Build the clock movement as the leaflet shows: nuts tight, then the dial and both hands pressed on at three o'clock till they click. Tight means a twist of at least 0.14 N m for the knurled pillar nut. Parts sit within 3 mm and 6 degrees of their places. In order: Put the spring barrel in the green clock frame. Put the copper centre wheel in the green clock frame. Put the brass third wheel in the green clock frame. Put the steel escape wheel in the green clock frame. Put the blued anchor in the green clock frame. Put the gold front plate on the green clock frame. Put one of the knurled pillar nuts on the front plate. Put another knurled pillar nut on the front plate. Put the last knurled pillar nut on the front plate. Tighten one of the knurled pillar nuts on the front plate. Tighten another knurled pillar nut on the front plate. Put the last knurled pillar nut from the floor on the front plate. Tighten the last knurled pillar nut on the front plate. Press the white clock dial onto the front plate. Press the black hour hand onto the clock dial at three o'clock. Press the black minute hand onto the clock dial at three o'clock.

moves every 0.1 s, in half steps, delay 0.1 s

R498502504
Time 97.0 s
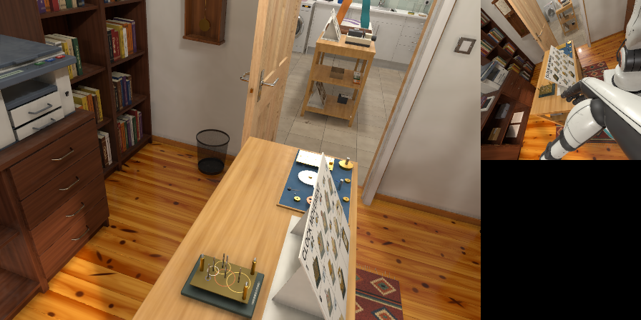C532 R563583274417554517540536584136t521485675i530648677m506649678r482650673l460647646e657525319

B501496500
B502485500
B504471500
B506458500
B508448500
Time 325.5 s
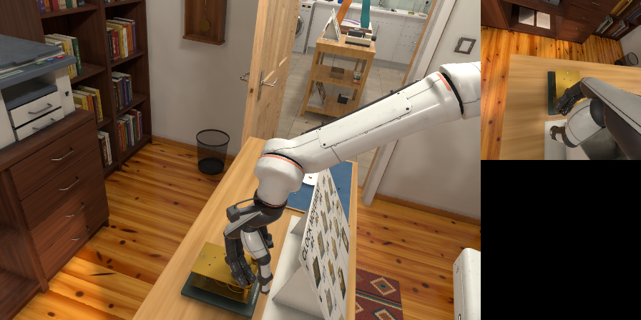C532 R525648366525587457453550573038t521536677i534597678m509594677r486557594l470555585e611522363

R497512505502596496500i499507501m500520505
R496512508498588494500i499505501
R502514509498548494500m500518504
R505516506498516494500i499501501
Rm500516503
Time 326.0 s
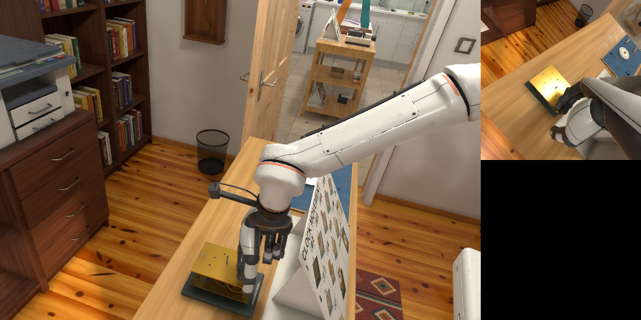C532 R521647366495587451506549587043t521536677i534601678m509599679r486557594l470555585e612521361

Ri499500500m500515503
Ri499499500
R508512504m500514503
R508498504i499498500
R509488505499486498500i499497500m500512503
R511492507500446497500i498495499
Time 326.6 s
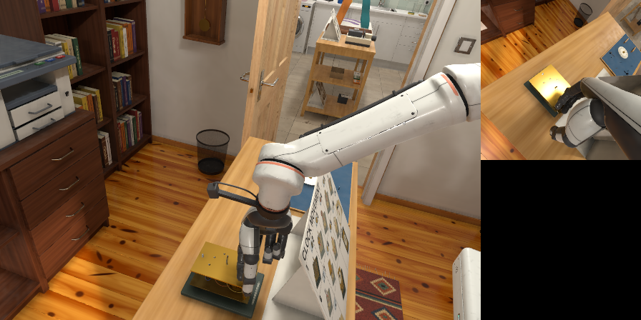C532 R521646366495587451507549587045t521536677i535602679m509603680r486557594l470555585e612521361

R508500507502416499500i500497499m500501500
R505504506498410497500m500489497
R505502509493416498500m500487497
R500502510492420496500m500489497
R497502510491426492500
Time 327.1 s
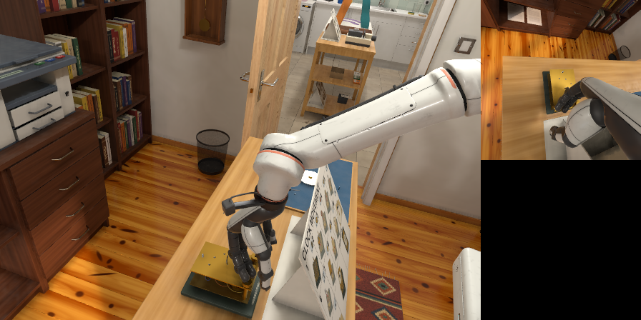C532 R526645368530586459450551570042t521536677i533597678m509602679r486557594l470555585e612521363

R496502511490428487500
R496502511491422489500
R497502510495410494500
R499502506499404498500
R498502507500400500500
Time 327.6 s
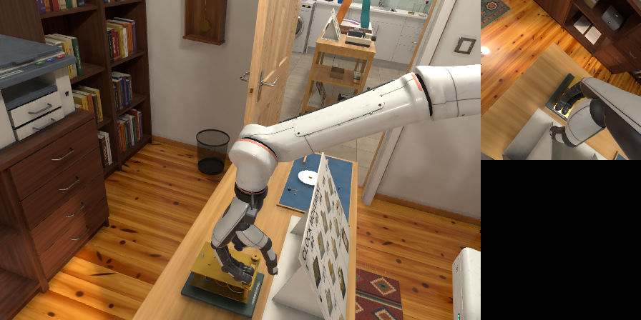C532 R527644371559580490421560514040t521536677i533597678m509597678r486557594l470555585e605528365

R498504507499400498500
R496504508499398498500
R495504507500396500500
R495502507498398501500
R495502507499398498500
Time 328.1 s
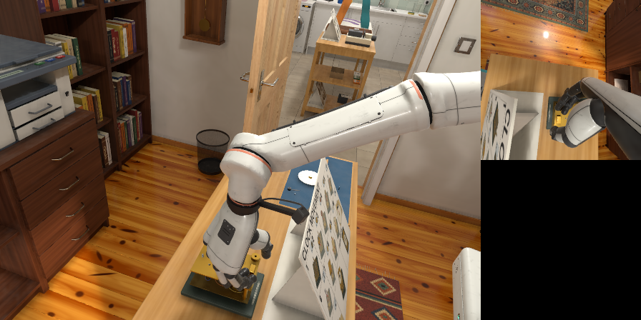C532 R526644375541579545446561442040t521536677i533597678m509597678r486557594l470555585e603529361

R494502505499398498500
R493504503499398498500
R493506503499400498500
R494512502499402498500
R493522503500422500500
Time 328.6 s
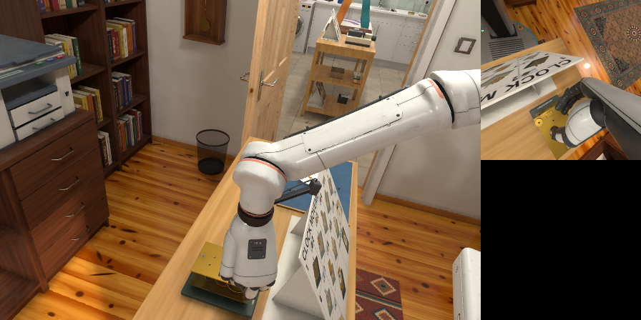C532 R522645377486580558519560422040t521536677i533597678m509597678r486557594l470555585e607525359

R492538506502470499500
R495544509500520497500
R499534511499566498500i501505501
R500530516502592499500i501509502m500509504
R501528514504604499500i501511503m500511505
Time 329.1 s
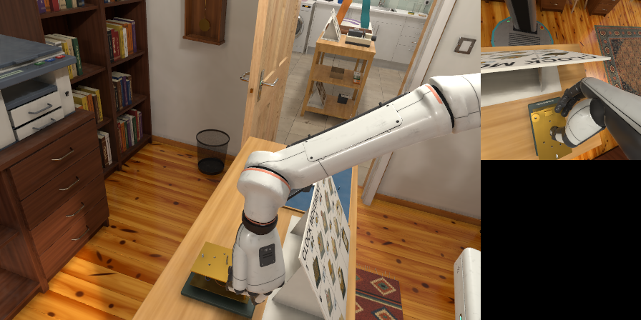C532 R521649376479581555529559424032t521536677i533589676m509589674r486557594l470555585e605526359

R504528515506606501500i501513503m500513506
R508528514506608501500i502515504m500515507
R510528513506608501500i502517504m499516507
R512530508506608498500i502518504m499517507
R515530506505608496500i503520504m499519508
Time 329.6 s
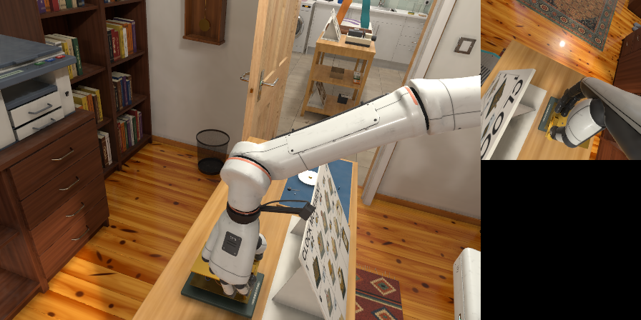C532 R525649376535581547453558434032t521536677i532589676m509590675r486557594l470555585e601531362

R515530503505604496500i503522504m500520508
R517532499503606495500i504523504m500521508
R516534498502604496500i504524503m500522507
R515534493502602496500i504524503m500522507
R515536490503594498500i504525503m500523507
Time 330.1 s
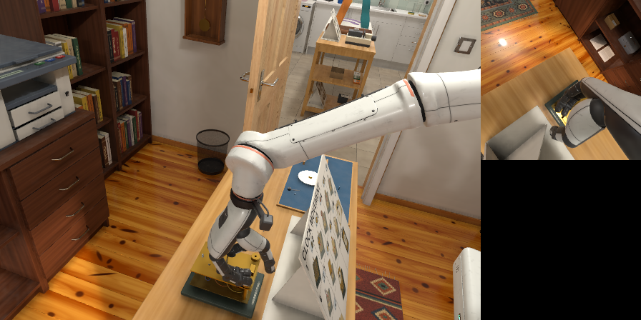C532 R526648372557582495418558504034t521536677i533591677m509593676r486557594l470555585e603529366

R514538489506582501500i504525503
R516540488508574504500i505525503m500523507
R512540486507574502500i505526503
R509542485503576498500i505526503m499522507
R504544486501582494500i505526503
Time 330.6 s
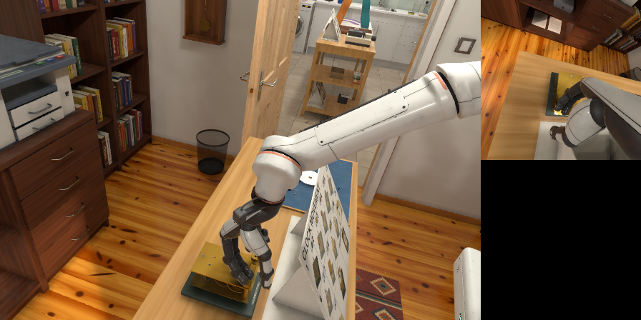C532 R525648369531587463441549565038t521536677i533595677m509596678r486557594l470555585e611522363

R501544489497590493500m499521507
R498544488494596492500i505526503m499521506
R501546489491574492500
R506544485489534493500i498492499m500521506
Ri497487498
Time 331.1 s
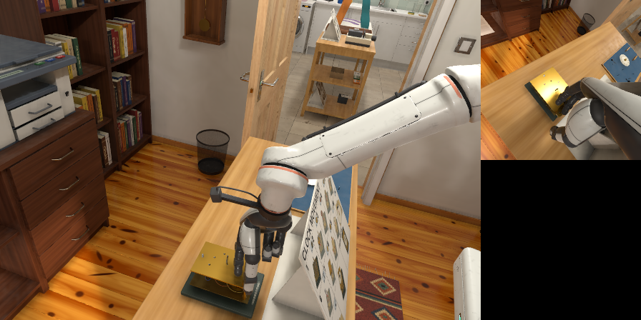C532 R521648368495589455503545589049t521536677i538615681m508598678r486557594l470555585e611521360

Ri496484498
Ri498489499m500520506
R508532484i499494499
R508514484
R507496487m500518505
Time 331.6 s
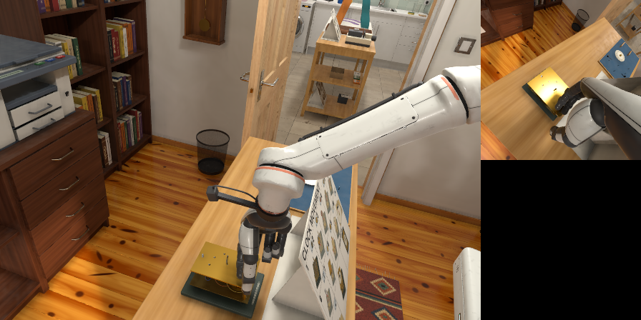C532 R521648368495589455507545589041t521536677i534598679m509599678r486557594l470555585e611522360

R508482491m500513504
R504476499492494499500m499507502
R497474510494482499500m500497499
R493480513497468500500m500485496
R493486513497458500500m500484495
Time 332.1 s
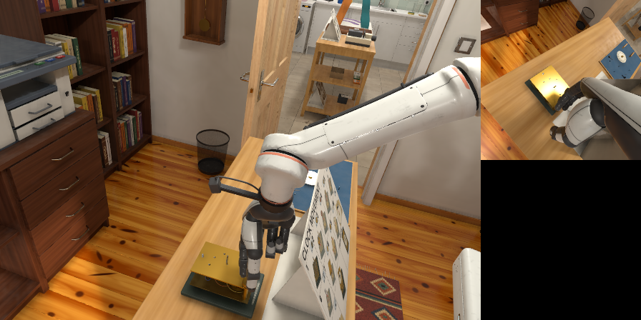C532 R522641366500587451501549587048t521536677i534597678m509614683r486557594l470555585e614520360

R494492515499452498500m500488496
R494496515500452500500
R494498512498452501500
R494500512498452501500
R493500513500452500500
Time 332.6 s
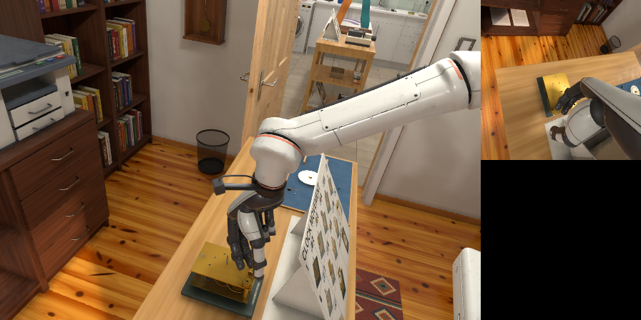C532 R522638369522587455464550579040t521536677i534597678m509597678r486557594l470555585e613520363

R494500512500452500500
R496500511498452501500
R496500511498452501500
R496500511500452500500
R497502512500452500500
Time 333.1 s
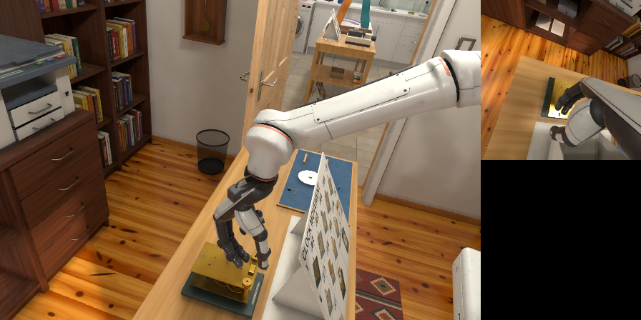C532 R522637373540586469432550553040t521536677i534597678m509597678r486557594l470555585e612522364

R497502512498452501500
R497504510498452501500
R497504510500454500500
R497502510500454500500
R499502511498452501500
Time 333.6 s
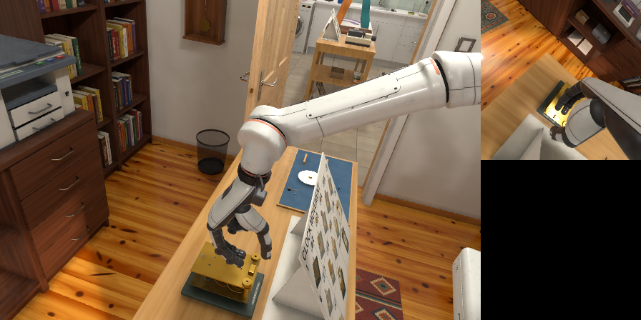C532 R523637376550586491415550516040t521536677i534597678m509597678r486557594l470555585e610524365

R500504510498452501500
R500504510499452498500
R500504510499452498500
R500504510500454500500
R502502509500452500500
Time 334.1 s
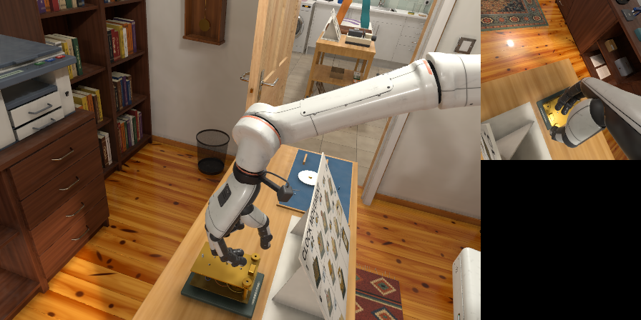C532 R523637379548586515417550475040t521536677i534597678m509597678r486557594l470555585e608525366

R502504509499452498500
R502504512499452498500
R502504512499452498500
R502504512500452500500
R504506512500452500500
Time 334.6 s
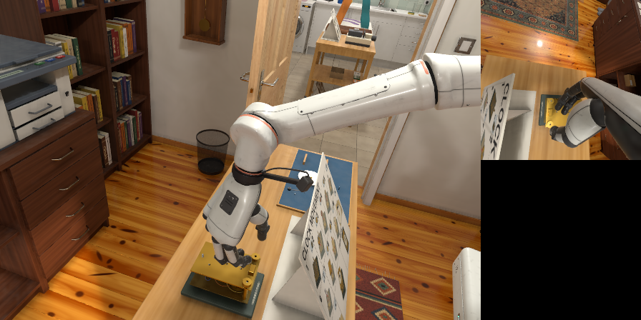C532 R523637382536586535437551441040t521536677i534597678m509597678r486557594l470555585e607526367

R504504512499452498500
R503504513499452498500
R504506515499454498500
R506506513499452498500
R504506515502452499500
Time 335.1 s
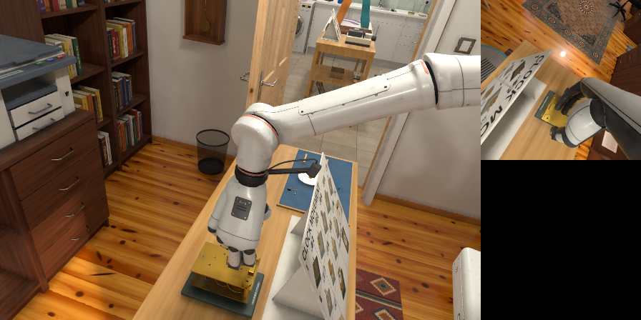C532 R524638386516586548472550418040t521536677i534597678m509597678r486557594l470555585e608525367

R504506515502452499500
R504506515499452498500
R505504516499454498500
R504506517502452499500
R504506517502452499500
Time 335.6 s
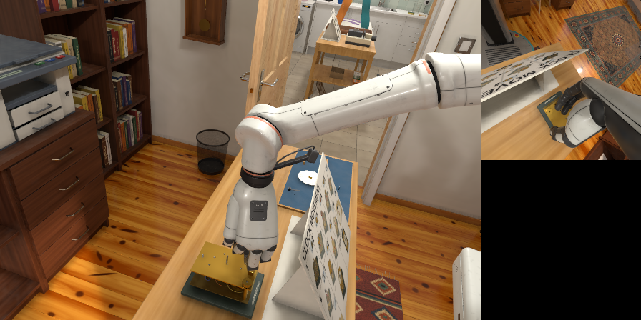C532 R524638389492586550512550414040t521536677i534597678m509597678r486557594l470555585e609525367

R505508516500452497500
R504508517499452498500
R502508519500454500500
R502510516502462499500
R502510512502472499500
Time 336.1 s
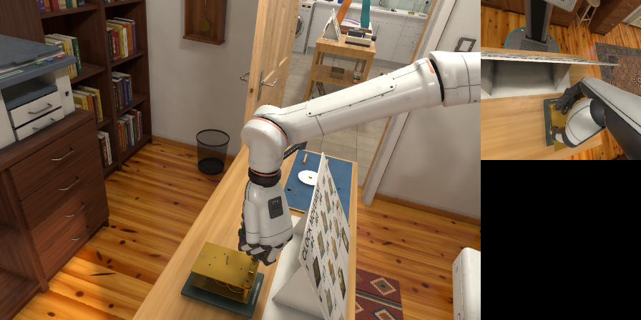C532 R524639393470586541549551429040t521536677i534597678m509597678r486557594l470555585e610523368

R499508508502482499500
hold
hold
hold
hold
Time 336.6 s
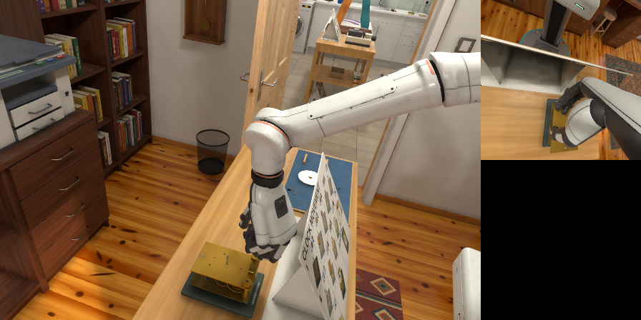C532 R525640394465586537559551438040t521536677i534597678m509597678r486557594l470555585e610523368

R498520501
R498536501497502500500
R498542504497506500500
R498534507497516500500
R502522509495552497500
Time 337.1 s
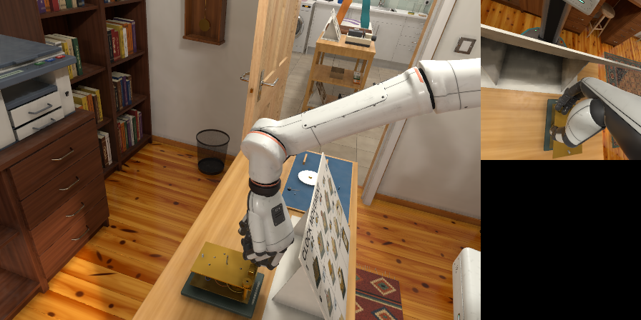C532 R525647394467587537557550435039t521536677i534595677m509597678r486557594l470555585e608525369

R503518513493588495500
R506516513496602498500i501505501
R509514511498600501500i501506502m500503502
R512514508501600502500i501507502m500504502
R513514507501598502500i501508502m499505502
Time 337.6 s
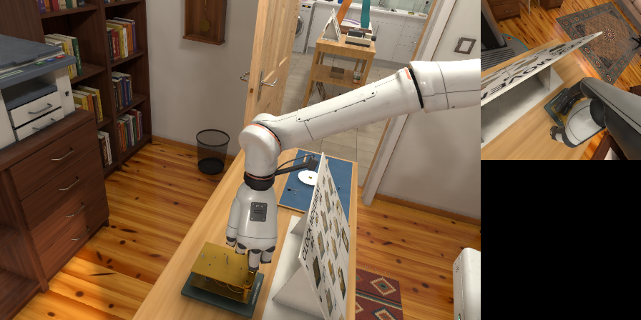C532 R529647395506589545490546412036t521536677i533593677m509595677r486557594l470555585e606528372

R512514503503594500500i501509502
R511514501503592500500i501510502m499505502
R510516500503590498500
R507514497507582492500i501511503m500505503
R505514496508578488500m500505503
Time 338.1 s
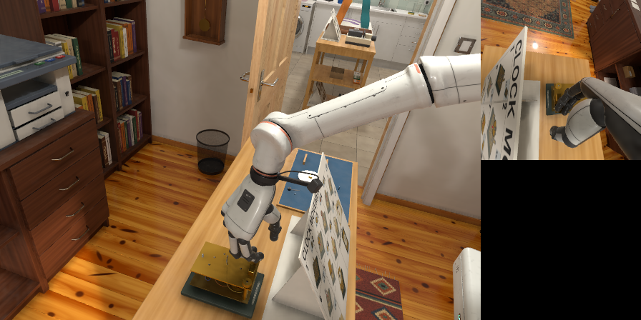C532 R533647393541588524426547452038t521536677i533594677m508596677r486557594l470555585e610525373

R502514496508582484500i502511503m500505503
R500516497505586481500
R499516496503592482500i502511502m501505502
R502518496502596486500
R505516496501598492500i501512502m501506502
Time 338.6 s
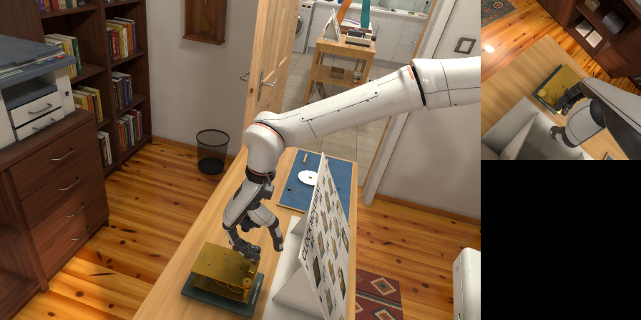C532 R532646388556581483422559521038t521536677i534595678m509596678r486557594l470555585e608527373

R503516495501598494500m500507502
R502516496499596496500i501513501
R500514497499596496500
R498512497498596494500i501513501
R497510502492598493500
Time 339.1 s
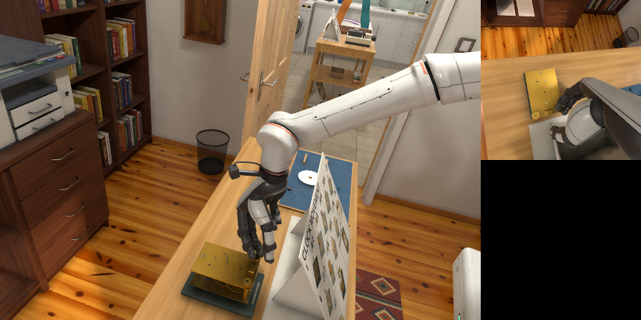C532 R530646385519580443471560574039t521536677i534597678m509597678r486557594l470555585e612523373

R497508505488596494500m501506501
R499508506491564495500
R500508503495522497500
Ri501509501
Ri501508501m500503501
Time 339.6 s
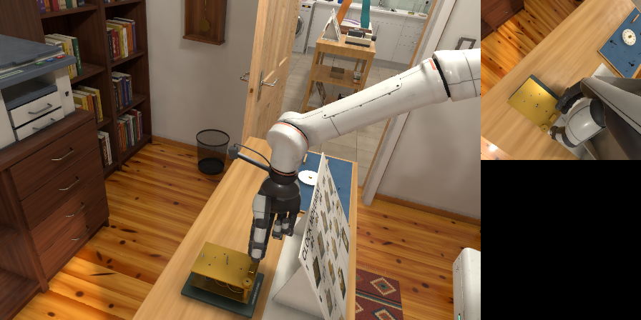C532 R527645385485576436516565574042t521536677i534600678m509599678r486557594l470555585e615521373

R500508503i501507501
R500498503m500502501
R501486504502496499500
R502488503506460501500i501504501m500499500
R502496499510416500500i500495500m500496499
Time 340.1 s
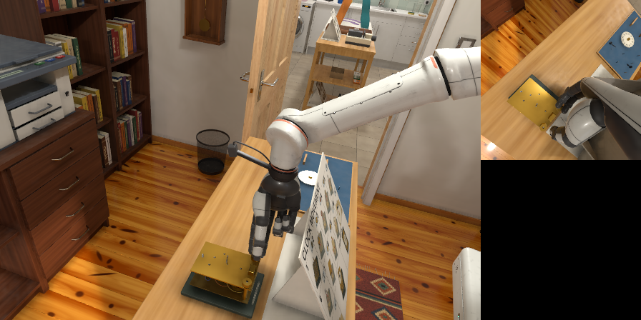C532 R528643385490577437512564576046t521536677i534606679m509601679r486557594l470555585e616520373

R502504499510400500500i499492499
R501504502504402502500i499492499
R502504503500404500500
R502504506498404501500
R502502506498402501500
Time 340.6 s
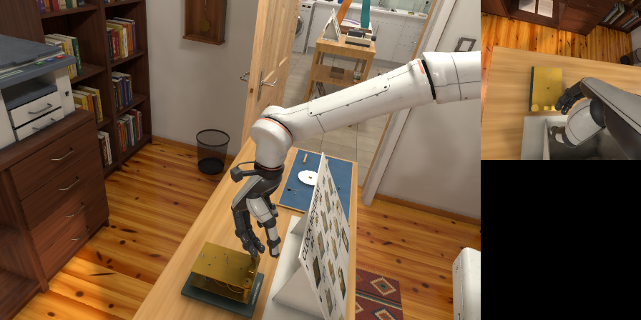C532 R532643386543580457445561557040t521536677i534597678m509598678r486557594l470555585e611524373

R501502507500402503500
R501502507501402507500
R503504507498404514500
R505504509497408518500
R504504512495414517500
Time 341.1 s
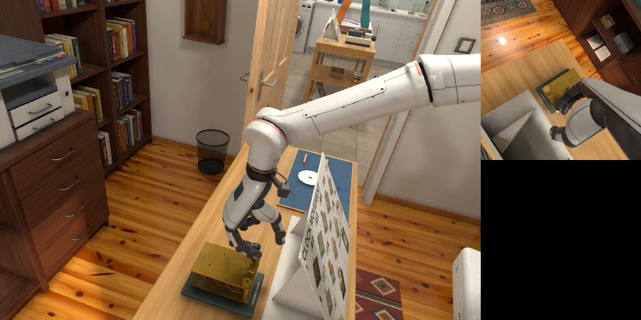C532 R533643390555583508418555487040t521536677i534597678m509598678r486557594l470555585e609525371

R500504513493420513500
R497504512493418508500
R493504511495416504500
R492504509497414500500
R491504507499410498500
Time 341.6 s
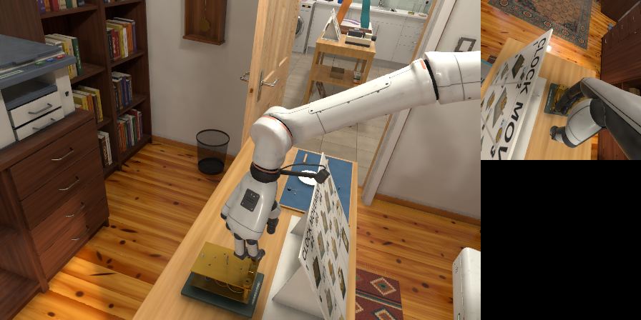C532 R531644394526588539451547427040t521536677i534597678m509598678r486557594l470555585e611523372

R489504506499406498500
R490504503499404498500
R488504502500402500500
R489508499503398500500
R492514496508400501500
